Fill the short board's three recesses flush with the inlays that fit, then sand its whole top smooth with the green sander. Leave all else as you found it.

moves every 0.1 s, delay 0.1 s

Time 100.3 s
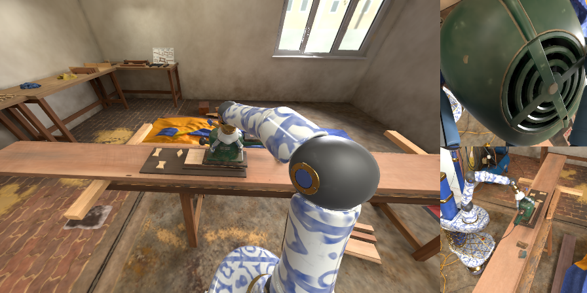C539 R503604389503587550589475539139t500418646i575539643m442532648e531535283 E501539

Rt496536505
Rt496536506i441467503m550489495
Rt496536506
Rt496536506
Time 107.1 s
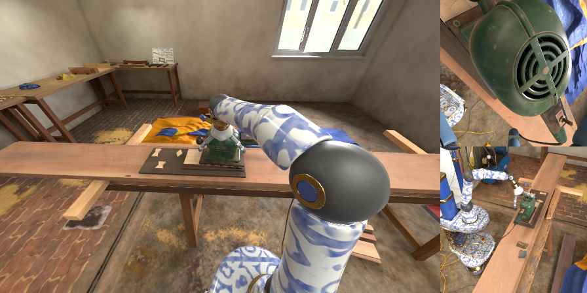C539 R495594384503586552588474539142t500392628i594554630m406555629e528533278 E501539

R500492495
hold
hold
hold
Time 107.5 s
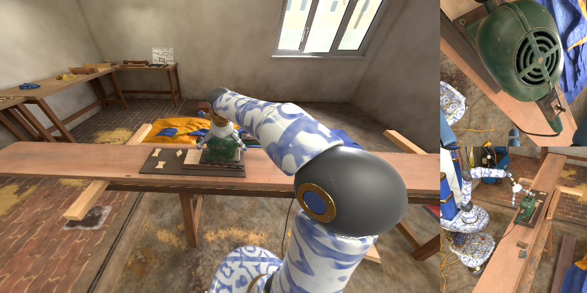C539 R495590381503586551588474539142t500391627i594555630m405555629e528533275 E501539

hold
hold
hold
hold
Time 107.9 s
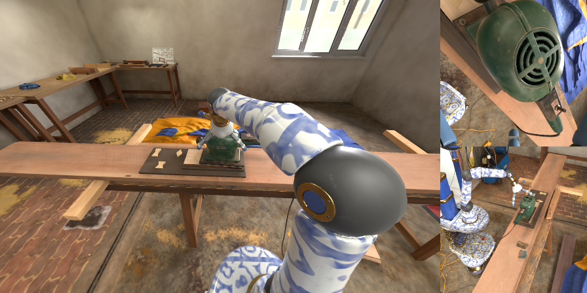C539 R495590381503586551588474539142t500391627i594555630m405555629e528533275 E501539

hold
hold
hold
hold
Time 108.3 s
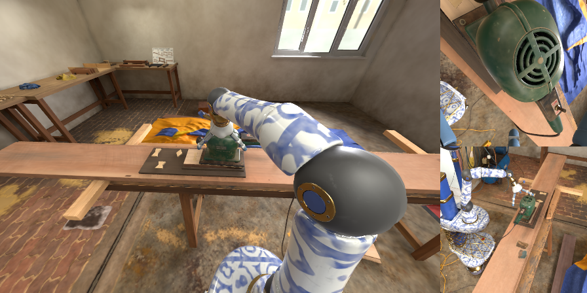C539 R495590381503586551588474539142t500391627i594555630m405555629e528533276 E501539

hold
hold
hold
hold
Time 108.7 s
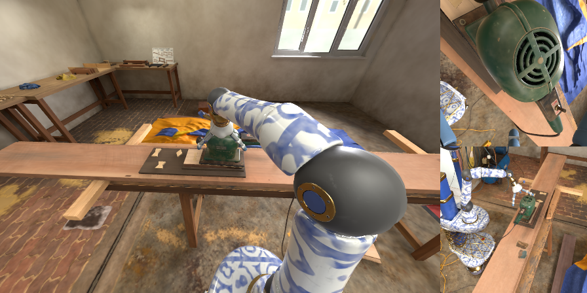C539 R495590381503586551588474539142t500391627i594555630m405555629e528533276 E501539

hold
hold
hold
hold
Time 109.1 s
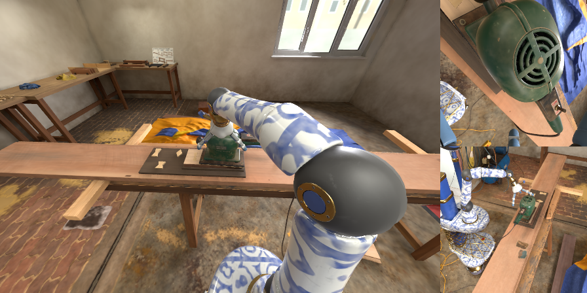C539 R495590381503586551588474539142t500391627i594555630m405555629e528533276 E501539

hold
hold
hold
hold
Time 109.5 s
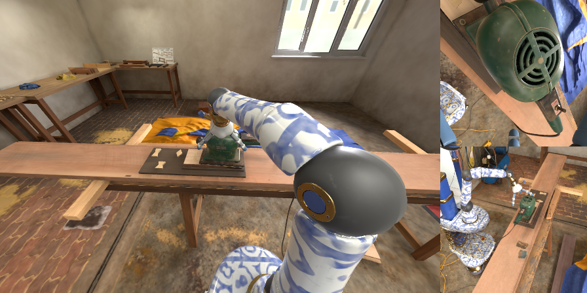C539 R495590381503586551588474539142t500391627i594555630m405555629e528533276 E501539

hold
hold
hold
hold
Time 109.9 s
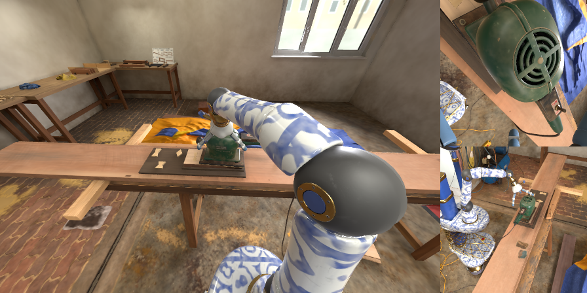C539 R495590381503586551588474539142t500391627i594555630m405555629e528533276 E501539

hold
hold
R504491511500501504500
R508481523500503509500
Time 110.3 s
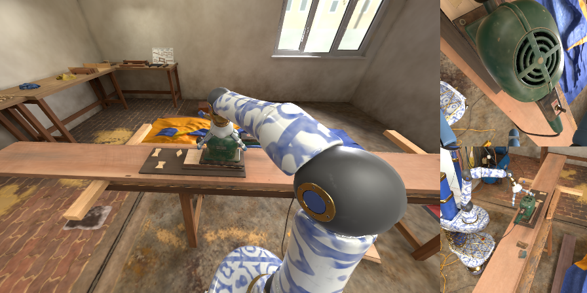C539 R495590381503586551588474539142t500391627i594555630m405555629e528533276 E501539

R512474533499504513500
R514472538500504514500
R513480539500504512500
R510491536500503508500
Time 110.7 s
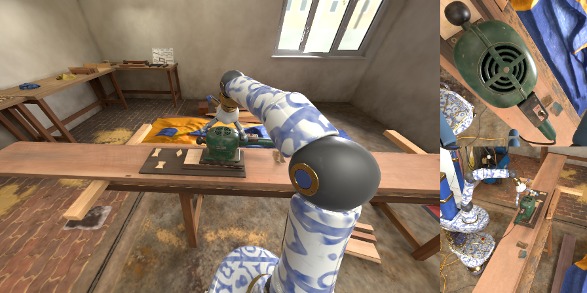C539 R499580393491586551593489535142t500391627i594555630m405555629e530535285 E501539

R506500531e506514530
R505504525
R509504514
R510502504
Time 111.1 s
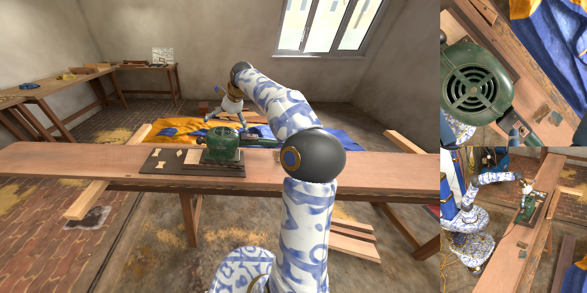C539 R502579406487585550595496532142t500391627i594555630m405555629e533541298 E501539

R512499499
R512499498
R509500499
R502499498m499501499
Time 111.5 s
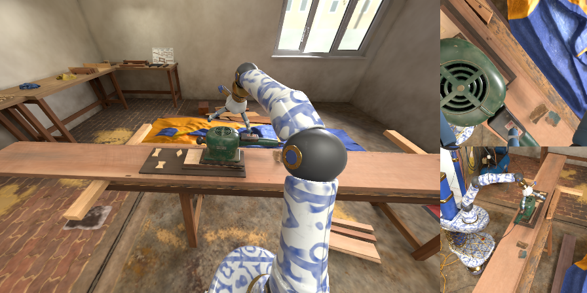C539 R507579407487585551595496532142t500391627i594555630m405554630e534541298 E501539

R495495489
R490492477
R485498467500499496500
R482508463500499492500
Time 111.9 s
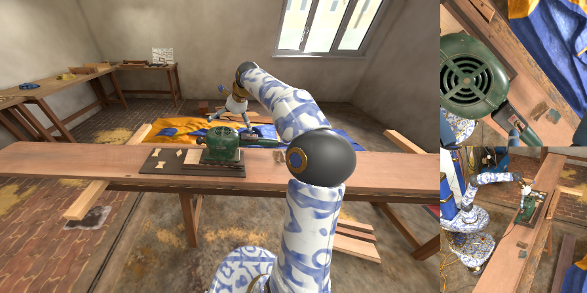C539 R505578403487585551595495532142t500391627i594555630m404555629e534538293 E501539

R480521462500499489500
R481527464500499487500
R485526471499498488500
R490519480499499491500
